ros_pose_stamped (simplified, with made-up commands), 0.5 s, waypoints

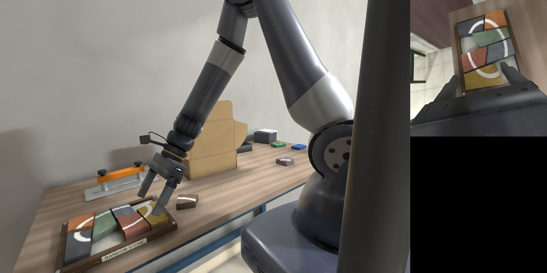R 320 336 64, -12 58 -80, 98 20 0, 98. Base. Camera -143 374 322, 89 -40 -21, -41 -91 -5
pose: {position: {x: 0.3198, y: 0.3361, z: 0.0642}, orientation: {x: -0.599, y: -0.737, z: -0.198, w: 0.242}}
gripper: {position: 0.0983}
base: {forward: 0.0000, left: 0.0000, turn_left: 0.000}

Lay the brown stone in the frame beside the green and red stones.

pose: {position: {x: 0.3298, y: 0.3021, z: 0.0904}, orientation: {x: -0.690, y: -0.694, z: -0.145, w: 0.149}}
gripper: {position: 0.0653}
